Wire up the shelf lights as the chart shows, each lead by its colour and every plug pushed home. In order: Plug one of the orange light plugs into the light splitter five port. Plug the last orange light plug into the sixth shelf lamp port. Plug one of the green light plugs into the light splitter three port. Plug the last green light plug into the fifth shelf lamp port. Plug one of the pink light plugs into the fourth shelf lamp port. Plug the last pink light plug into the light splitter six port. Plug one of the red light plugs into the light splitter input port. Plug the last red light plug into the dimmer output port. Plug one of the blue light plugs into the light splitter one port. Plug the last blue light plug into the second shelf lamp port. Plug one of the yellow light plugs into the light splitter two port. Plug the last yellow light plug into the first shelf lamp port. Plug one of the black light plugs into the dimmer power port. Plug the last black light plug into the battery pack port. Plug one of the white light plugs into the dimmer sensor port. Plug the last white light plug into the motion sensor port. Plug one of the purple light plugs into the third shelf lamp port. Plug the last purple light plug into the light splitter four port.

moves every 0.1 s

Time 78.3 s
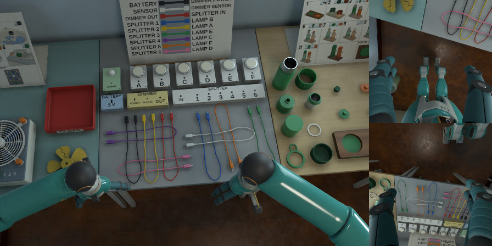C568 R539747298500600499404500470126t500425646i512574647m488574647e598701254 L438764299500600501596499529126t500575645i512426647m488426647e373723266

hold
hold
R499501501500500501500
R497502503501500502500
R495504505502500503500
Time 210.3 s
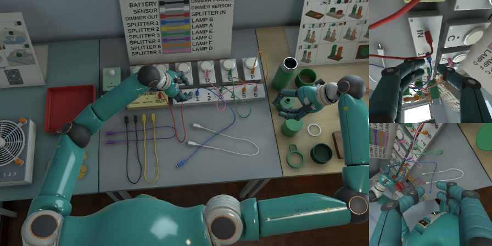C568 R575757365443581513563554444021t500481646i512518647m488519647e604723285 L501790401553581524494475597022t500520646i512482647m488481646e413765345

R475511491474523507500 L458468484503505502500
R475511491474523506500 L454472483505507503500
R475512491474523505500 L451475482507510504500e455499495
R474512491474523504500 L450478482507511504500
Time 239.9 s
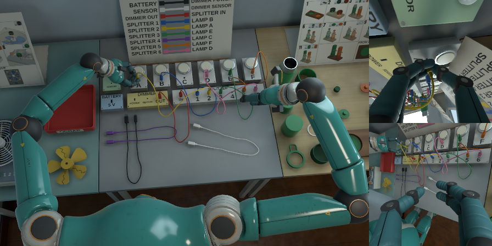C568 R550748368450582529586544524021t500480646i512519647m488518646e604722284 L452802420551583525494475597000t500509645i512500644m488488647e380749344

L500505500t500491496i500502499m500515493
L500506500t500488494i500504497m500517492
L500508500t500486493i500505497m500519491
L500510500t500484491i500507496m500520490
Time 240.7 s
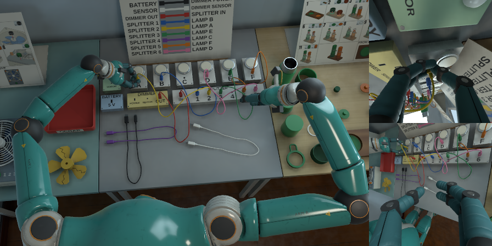C568 R550748368450582529586544524021t500480646i512519647m488518646e604722284 L452805420551582525493474596000t500508644i512503642m488488646e380751344

L499511500
L499504500
L499498500
L500498500
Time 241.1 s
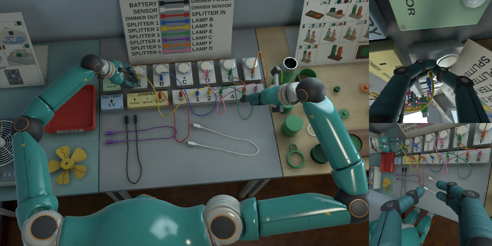C568 R550748369450582529586544524021t500480646i512519647m488518646e604722284 L452804420551583524494475597000t500508644i512503642m488488647e380750344

L500498500
Lt500486494i500504498m500521491
Lt500490496i500501500m500517493
Lt500491496i500501499m500514494
L500500500t500497498i500501499m500505498
Lt500500499i500500499m500500499
Lt500502500i500499500m500498500
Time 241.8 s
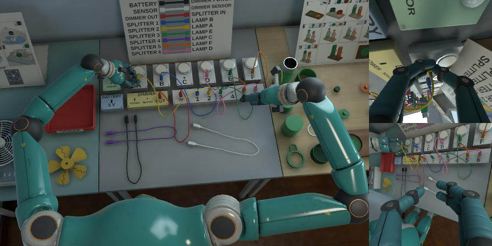C568 R550748368450582529586544524021t500480646i512519647m488518646e604722284 L452804420550583525494475597000t500509645i512501643m488487647e380750344

L499498500t500503500i500497500m500497500
L497491499t500504500i500496500m500497500
L494482496t500507500i500486502m500493499
L491470491t500507500i500485503m500495499
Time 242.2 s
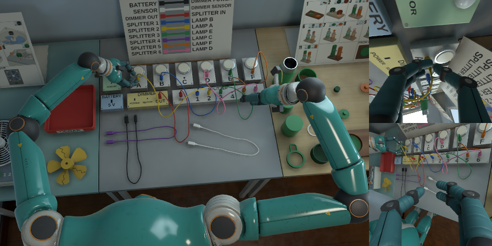C568 R550748368450582529586544524021t500480646i512519647m488518646e604722284 L450799419550583525494475597011t500515645i512493643m488481647e378748343

L490462487502502502500i500487503m500499499
L492463481509507506500t500503501i500492502m500501500
L495469477516513510500
L499479476520517513500
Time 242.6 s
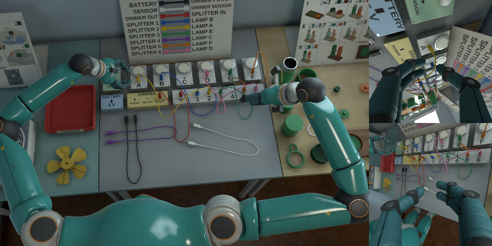C568 R550748368450582529586544524021t500480646i512519647m488518646e604722284 L447785412546583531506462592020t500519645i512483646m488481647e368738339

L502487478521518515500i500498501
L504493479520519517500
L504496479519519519500
L505500480519518520500e498486497
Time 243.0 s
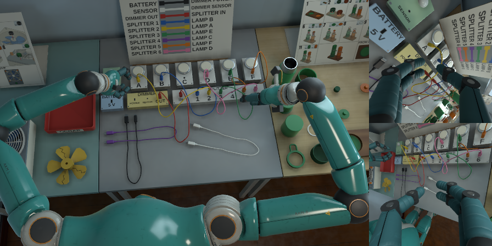C568 R550748368450582529586544524021t500480646i512519647m488518646e604722284 L448781401534581548546441566021t500520646i512482647m488481647e364732336

L505502481518517520500
L506503481517517522500
L506505481516517523500
L506507481515517524500
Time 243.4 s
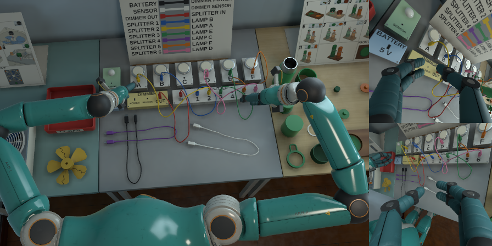C568 R550748368450582529586544524021t500480646i512519647m488518646e604722284 L450782394523577560575447539021t500520646i512482647m488481647e366728336

L506508482515516525500
L506510482514516526500e520492510
L506511483512515526500
L506513483511513527500
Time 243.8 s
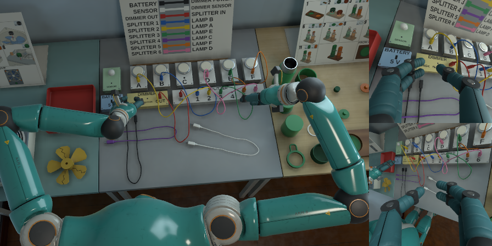C568 R550748368450582529586544524021t500480646i512519647m488518646e604722284 L452787386509568573598480506021t500520646i512482647m488481647e374725340

L506517483510513528500
L506520483509512529500
L506524484508511528500e545504513
L505528486507509524500
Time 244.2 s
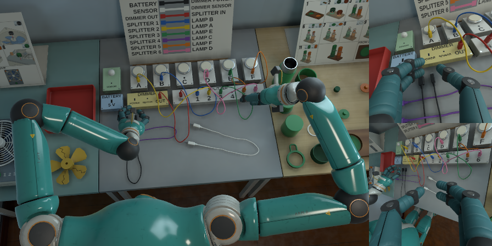C568 R550748368450582529586544524021t500480646i512519647m488518646e604722284 L455796379496558581597523489021t500520646i512482647m488481647e391726346

L504530489505507518500
L502527493502503510500
L500519497501501504500
L500511499
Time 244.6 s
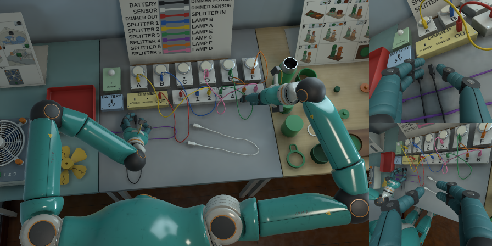C568 R550748368450582529586544524021t500480646i512519647m488518646e604722284 L455806376492554584592536485021t500520646i512482647m488481647e401733349

L500504500
hold
hold
L501505502499494500500
L501511504499488500500i500501500e518507502
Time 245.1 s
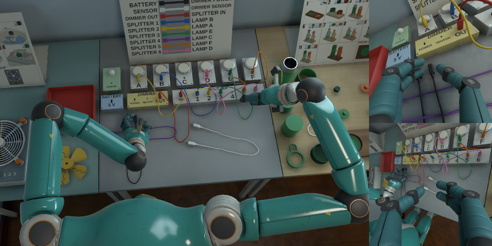C568 R550748368450582529586544524021t500480646i512519647m488518646e604722284 L455807377491554584592536486021t500519646i512482647m488481647e402735349

L501513503499491500500t500496499i500503499m500503499e518507501
L500511501500497500500t500496500i500504500m500503500
L497509501t500495500i500505500m500505500
L496508503t500496500i500504500
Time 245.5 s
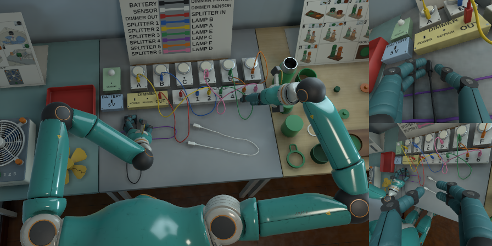C568 R550748368450582529586544524021t500480646i512519647m488518646e604722284 L455813378483555582593536496014t500516645i512485647m488484646e407738349

L497505503t500495500i500505500m500505500
Lt500496501i500505500m500505500
Lt500500501i500505500m500502500
Lt500503501i500505500m500500499
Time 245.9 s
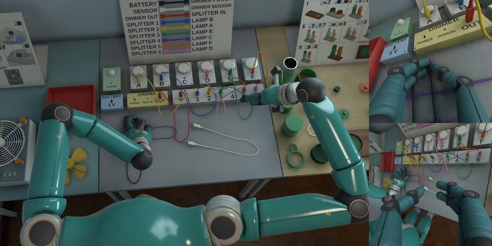C568 R550748368450582529586544524021t500480646i512519647m488518646e604722284 L455813378483555582593535496004t500510645i512490647m488487647e406738349

Li500505500m500500499
Lt500494498i500504498m500507498
Lt500485493i500509495m500514495
Lt500477488i500515492m500520492
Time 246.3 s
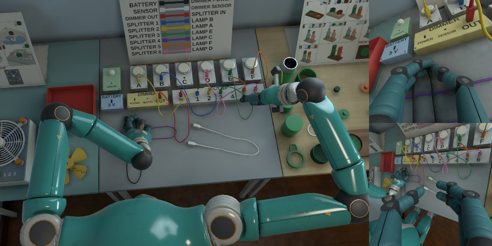C568 R550748368450582529586544524021t500480646i512519647m488518646e604722284 L455813378483555582593536496000t500508644i512497645m488487647e406738349

Lt500478488i500513493m500521491
Lt500480489m500522490
L499500500m500523490
L499497500
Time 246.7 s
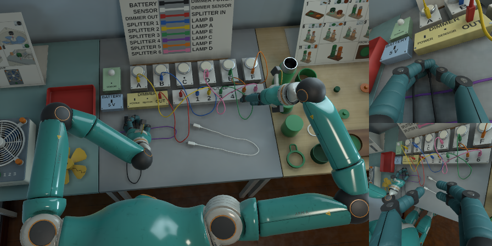C568 R550748368450582529586544524021t500480646i512519647m488518646e604722284 L455813378483555582593536496000t500506644i512500643m488486647e406738349

L499489500
L499479500t500486493i500506497m500520492
L499465499498503501500t500492496i500501499m500515494
L497454498496505502500t500494497i500499500m500513495
